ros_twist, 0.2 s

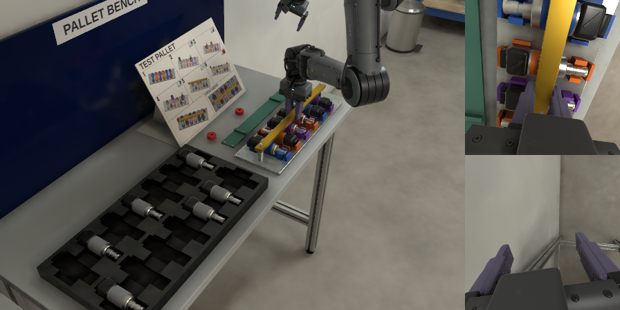R 229 -515 149, 25 -35 -90, -93 19 -33, 94. L 147 42 65, -1 -1 -100, -93 38 0, 24. Base. Camera 87 1380 948, 15 -77 -63, -98 -20 0

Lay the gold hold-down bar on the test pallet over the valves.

right_twist: {linear: {x: 0.000, y: 0.000, z: 0.000}, angular: {x: 0.00, y: 0.00, z: 0.00}}
right_gripper: {position: 0.094}
left_twist: {linear: {x: 0.000, y: 0.000, z: -0.020}, angular: {x: 0.00, y: 0.00, z: 0.00}}
left_gripper: {position: 0.000}
cmd_vel: {linear: {x: 0.000, y: 0.000}, angular: {z: 0.00}}
